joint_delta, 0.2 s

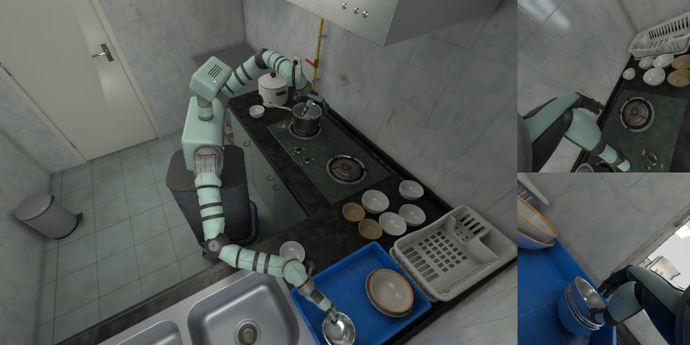R joints 6 63 12 75 20 -49 75, 473 -751 95, 31 -41 -85, 52 -68 52, 28, tips 13 19 105, 18 59 105, 3 60 105. L joints 128 38 -79 83 119 -104 105, 530 -25 403, 0 0 -100, -100 0 0, 81, tips 13 10 103, 18 -89 104, 3 -90 105. Torso joints 225. Base. Camera 270 -892 1061, 0 64 -77, 100 -5 -5

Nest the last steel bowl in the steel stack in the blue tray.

R528513490483522493484499t500500500i500501500m500500500 L499499500499500500499500 B500500500
